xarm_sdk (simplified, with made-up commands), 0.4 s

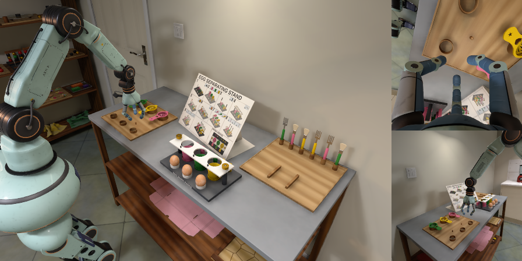R 489 114 919, 9 4 -100, 100 -3 8, 47, tips 0 -31 146, 27 15 146, -27 16 147. Base. Camera -95 -953 1596, 58 60 -55, 71 -70 -2
arm.set_servo_cartesian([489.1, 114.0, 918.9, 175.1, -2.4, 88.2])
arm.set_gripper_position(280)
arm.move_thumb(0.0, -31.4, 146.4)
arm.move_index(27.4, 15.4, 146.2)
arm.move_middle(-27.1, 15.6, 147.0)
base.move(0.0, 0.0, 0.0)

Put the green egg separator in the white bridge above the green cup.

arm.set_servo_cartesian([521.9, 206.2, 910.2, 177.0, -1.7, 88.6])
arm.move_thumb(0.0, -31.2, 146.5)
arm.move_index(27.7, 15.5, 146.3)
arm.move_middle(-27.0, 15.7, 147.1)
base.move(0.0, -0.3, 0.0)
